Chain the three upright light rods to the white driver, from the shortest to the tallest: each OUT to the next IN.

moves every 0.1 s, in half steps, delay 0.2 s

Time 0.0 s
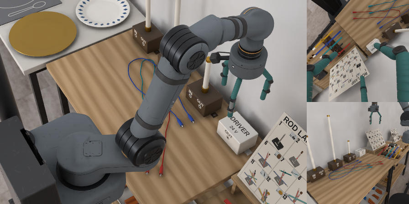C551 R568781480500600500446500584128e521697446

hold
B500503499
B500510497
B500520494
B500530491
B500539488
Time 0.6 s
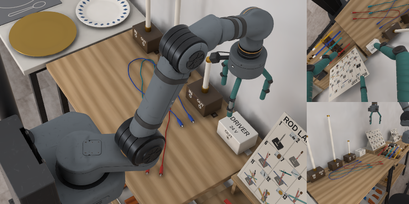C551 R568781480500600500446500584128e520697447

B500547486
B499555484
B498560482
B497565481
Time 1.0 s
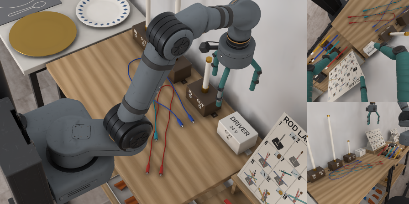C551 R560781491500600500449500586128e512697458

B496567480
B495569480
B494568480
B493566480
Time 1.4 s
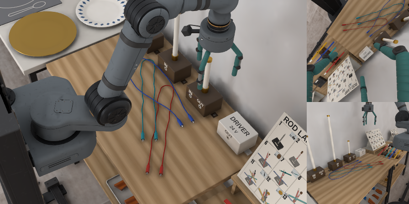C551 R548781508500600500454500589128e499697476

B492563480
B492559482
B493553484
B493546486
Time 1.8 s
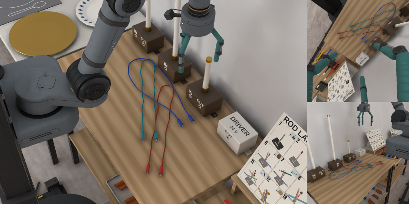C551 R536781522500600500459500591128e484697496

B493537489
B494528492
B497519494
B499509497
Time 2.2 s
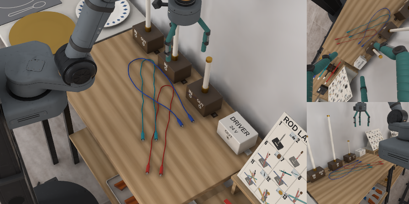C551 R526781535500600499463501593128e474697510

hold
hold
hold
hold
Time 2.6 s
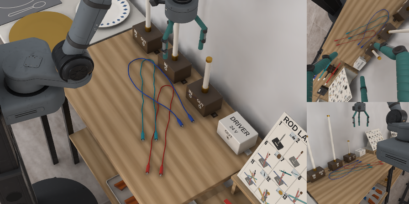C551 R525781537500600499464501593128e471697513

hold
hold
hold
hold
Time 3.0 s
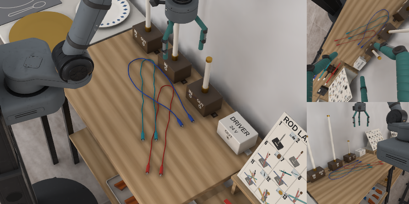C551 R525781537500600499464500593128e471697513

hold
Re505506490
hold
Re505508485
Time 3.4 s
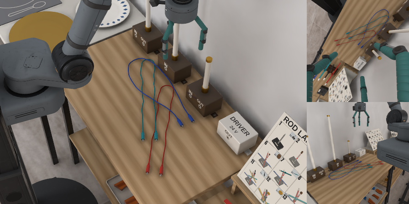C551 R525781536500600500464500593128e471697513

R500500500500500500460
R497516500500494494460e492504483
R496538501502486485460e471496475
R492552500504480475460e459488470
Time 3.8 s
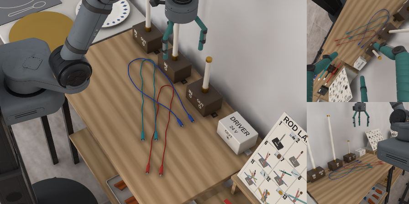C551 R525781536500600499464501593127e472699511

R492554500505476470460
R491554503505476470460
R494556503504476469460
R496556501504476469460
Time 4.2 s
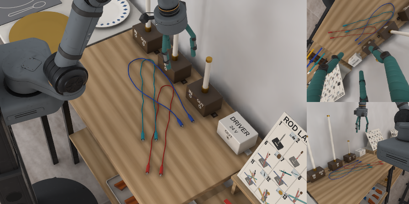C551 R524791537516599502452506588095e465697505

R496558498502476470460
R496556498501476472466
R496554504501476477500
R493554507498478480500
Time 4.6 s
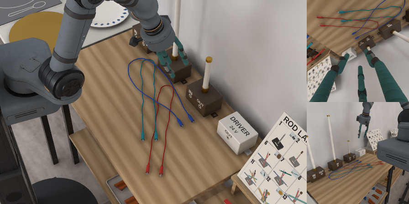C551 R523804537537593509440516578059e460696503

R493564507491476481500
R494576508482474484500
R497580511475476491500
R501576513469482496500
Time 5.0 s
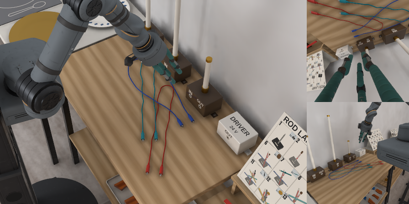C551 R520819538549586514429530564034e457707502

R504570513465486500500
R504564510463488504500
R501558510463492507500
R500554508461494509500
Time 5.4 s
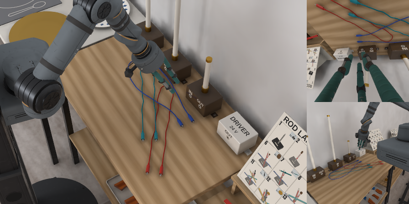C551 R520835540550587500422544545034e461719514

R501552510463496510500
R500550511463496510500
R500550511463496510500
R501548513463496510500
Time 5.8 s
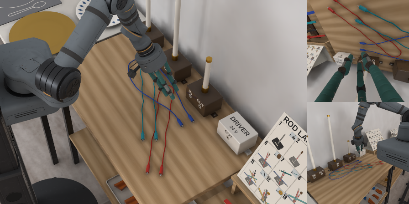C551 R520846542544587478417549528034e471728534

R501548513463498510500
R501550513463496510500
R502552514463496510500
R504552513463494510500
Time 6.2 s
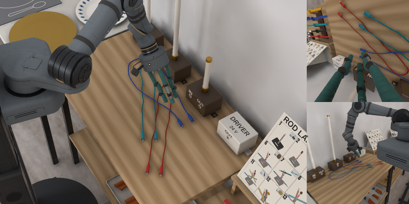C551 R521857545538581455413548512034e478741554

R505552514464494509500
R507552513466492507500
R507542510474494505500
R507528507486494502500
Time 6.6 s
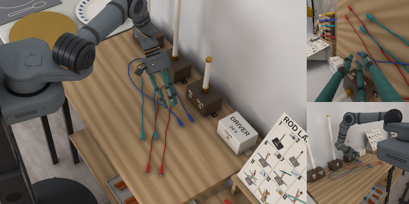C551 R521867547534570437410543499034e481762571

R506516503494496503500
R504510502
hold
hold
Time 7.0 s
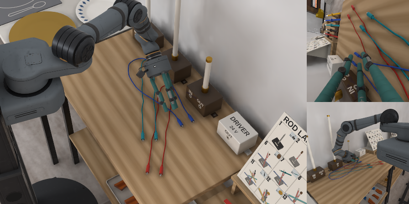C551 R522874548534562429408539490034e481776576

R500500500
hold
R499498501
R488480511
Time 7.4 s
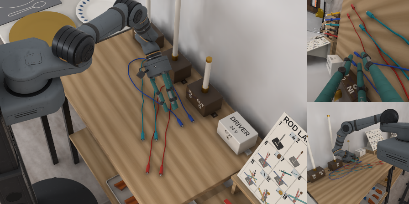C551 R523874548534562429408539490034e481777576

R474458516
R459438494
R449428463
R454434447
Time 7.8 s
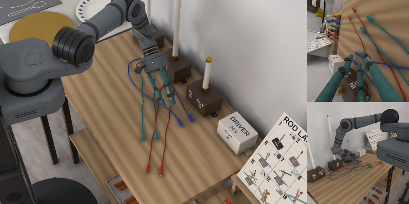C551 R519868551535562430409539489034e479772578

R465450451
R481474471497502500500
R493492490
hold
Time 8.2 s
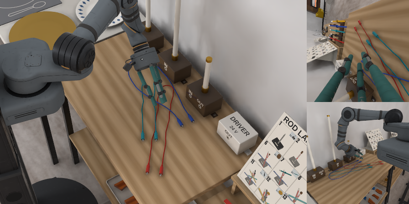C551 R510856541535562430409539489034e475755574

hold
hold
R496502498500500503500
R489504500501502507500
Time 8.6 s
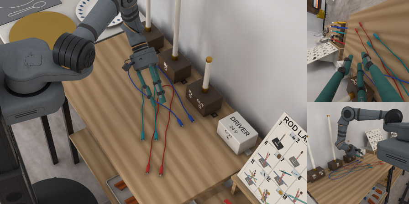C551 R510855540535562429409539489034e475754574

R479508498501502513500
R469512499502502520500
R459514500503504524500
R450516502506506530500
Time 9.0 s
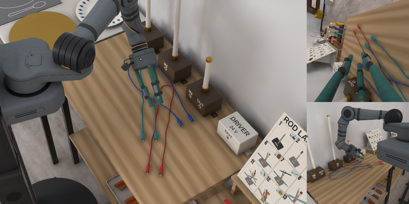C551 R507857540530564429406533490034e475754574

R443518506509504533500
R436518513513504537500
R430518522517506539500e515476505
R428518531521506538500e515474508
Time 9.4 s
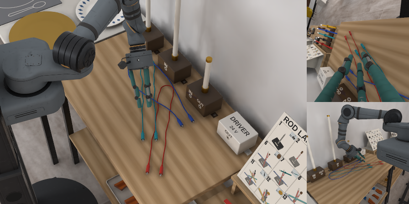C551 R495860541513572432401512494034e476751574

R429516541526504536500e511474500
R432512553531504536500e513474493
R438510560536504532500e516472496
R451508570539504527500e517472498
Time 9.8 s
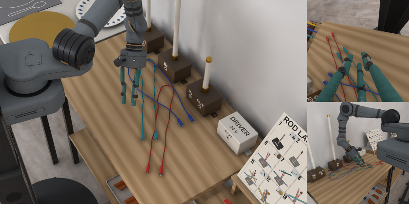C551 R480864548490582444401486496034e478746575

R463504578540504520500e514474495
R480502579542502513500e513470491
R499500578542502502500e509468492
R517500580539506491500e503468494
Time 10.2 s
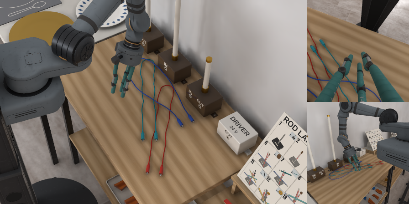C551 R470865563474591469405470492034e481741575

R531502575532510481500e497474506
R544500562524512473500e491480517
R555496544514512465500e480478516
R561490522507512463500
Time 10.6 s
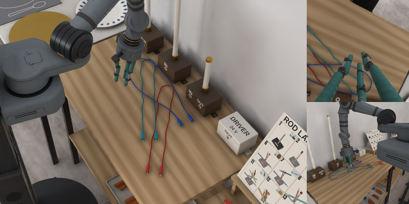C551 R474866579482598494402481490034e481735575

R562484499498512463500
R559478475490512463500e477482522
R550472456480510464500
R542464434474508467500
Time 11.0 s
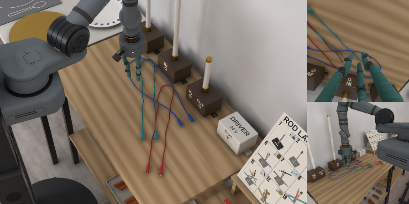C551 R487863582507600498400507498034e478731578

R531458422470508471500
R521452414467510473500
R509448410464508479500
R498444409462508483500
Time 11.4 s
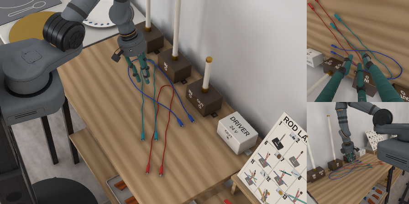C551 R495856570527594482404528500034e473727581

R489444412461508487500
R483444417462508492500
R477444426465508495500
R474448434469508496500
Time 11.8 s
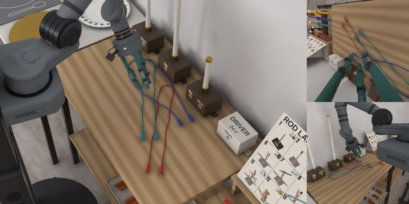C551 R495842549537581454408540495034e468724583

R474452442470506498500
R475458452475506499500
R479466465480506499500
R484476474486504499500
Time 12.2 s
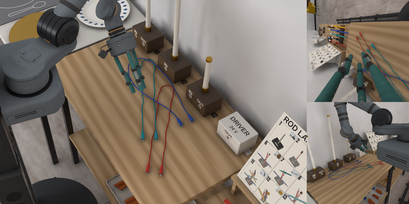C551 R490831535537568436409541491034e464722584

R489484483490502501500
hold
R499498499
hold
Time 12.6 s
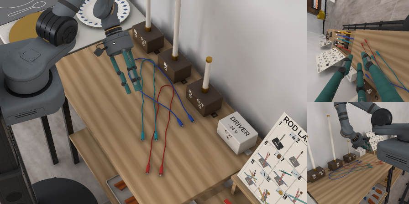C551 R487826531535562430409539489034e463721585

hold
R514518506
R529536514
R545558521
R554574529
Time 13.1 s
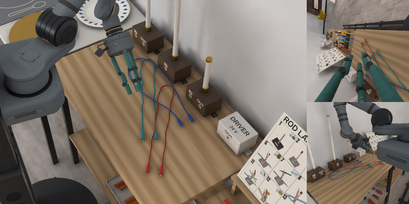C551 R488827531535562430409540489034e464722585

R560582532
R563582532
R563582532
R564582533
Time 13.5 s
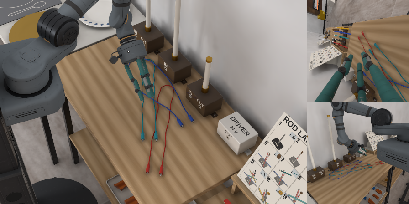C551 R500844537534561429409539489034e472737588

R564584533
R563582532
R556572527
R546558523
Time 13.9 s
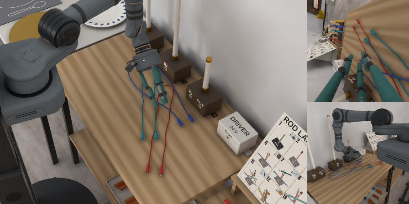C551 R513862544534561428408539490034e479756588

R532538517
R519522512
R510512507
R504508504
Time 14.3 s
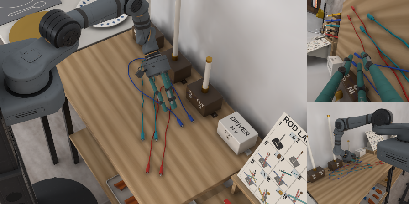C551 R522873548534561428408539490034e481772586

hold
R501500501
hold
hold
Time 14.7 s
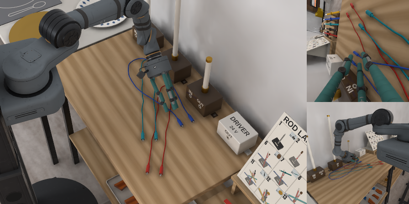C551 R523874549535561429409539489034e481774586

R516504477500500500493
R530510456
R531518452
R524522464
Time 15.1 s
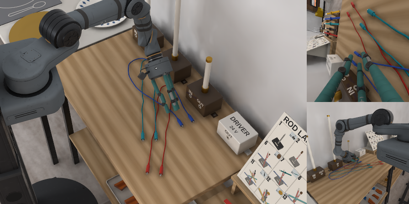C551 R525875546535561429409539489032e482774585

R512520481
R506516492
R501510499
R501506499
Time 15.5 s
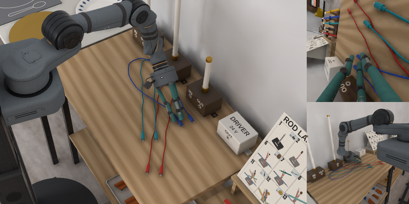C551 R529879539534562429409539490027e487778579

R500504500
hold
hold
R500502500500500500473
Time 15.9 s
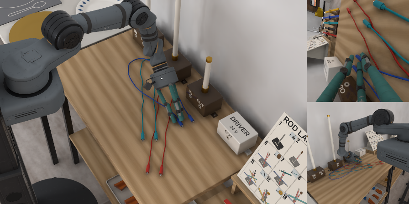C551 R529880539535561429409539489027e487779578

hold
hold
hold
R500500500
hold
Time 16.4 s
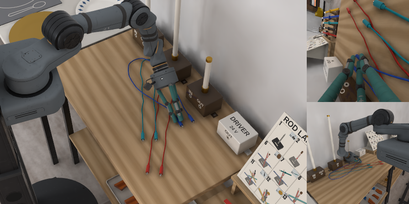C551 R529880539535561429409539489016e487779578

hold
hold
hold
hold
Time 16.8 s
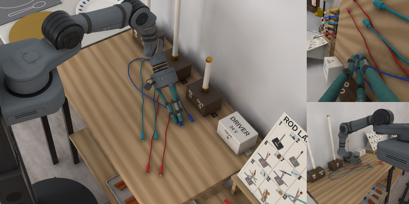C551 R529880539535561429409539489015e487779578

R499478499500490500500
R499456496500480500500
R502450490500472500500
R502454482499468499500
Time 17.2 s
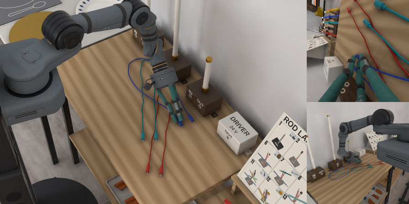C551 R529879539537561430409539487015e487777579

R507462475497464500500
R511468471497464500500
R515472464497464500500
R520478462499462499500
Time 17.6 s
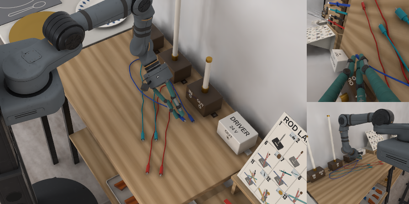C551 R530869536553562441415540465015e489764578

R521484461500462500500
R523488460500462500500
R523490460499462499500
R523494457499462499500
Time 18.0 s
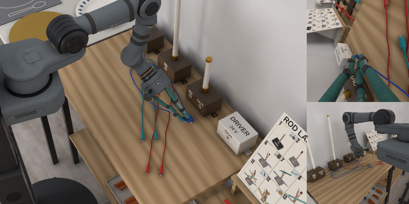C551 R534864528567562458428539443015e497761568

R524498458500462500500e549522383
R526502457500462500500
R524506456500462500500
R526510457500462500500
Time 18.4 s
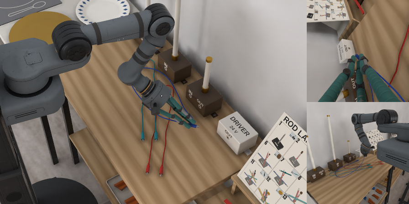C551 R538863520575562478446539425015e508764546

R526512457499460499500
R527514459499460499500
R525516460500460500500
R528518463500460500500
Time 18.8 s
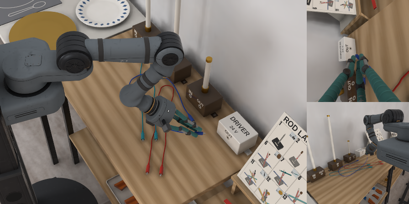C551 R544864511579562500469539413015e515767515

R534518469500460500500
R538518476499462501500
R541516489499462501500
R543514499499462501500
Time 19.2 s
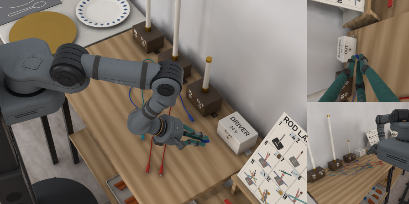C551 R550868504576561522495540409015e513767485

R534510504497472503500
R524506505496484501500
R517502506497494500500
R510502505
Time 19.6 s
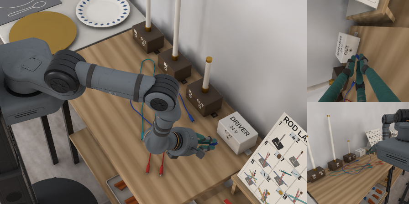C551 R557871503568561541518540410015e510766473

R506500500500498500500
hold
R501500499
hold
